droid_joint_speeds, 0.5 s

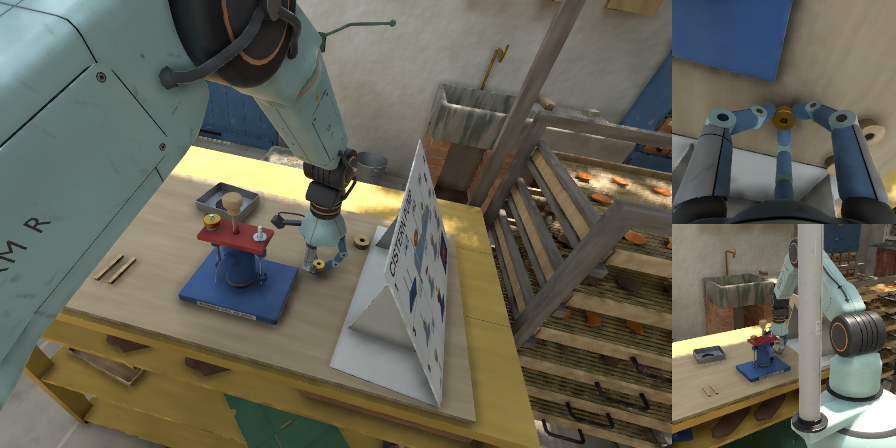R joints 12 51 84 2 41 2, 559 -121 34, 0 0 -100, 97 -26 0, 22, tips 0 -19 145, 17 10 145, -17 10 145. Torso joints 314. Base. Camera 85 -206 547, 77 10 -63, 21 -97 11

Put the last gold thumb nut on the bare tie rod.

[-0.02, -0.35, 0.16, -0.01, 0.19, 0.02, 0.95, 0.000, 0.000, 0.000, 0.000, 0.000, 0.000, 0.000, 0.000, 0.000, 0.000, 0.000, 0.000, 0.000]
